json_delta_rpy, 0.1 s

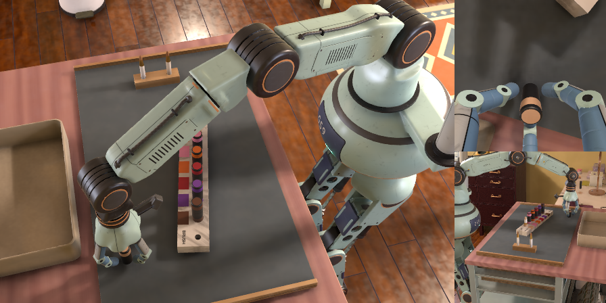R 642 222 37, -1 1 -100, 15 99 1, 35, tips 0 -25 147, 22 13 146, -22 13 147. Base. Camera 596 783 1073, -18 -58 -79, -96 27 2

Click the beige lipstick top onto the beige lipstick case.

{"arm": {"grip": 0.25}}
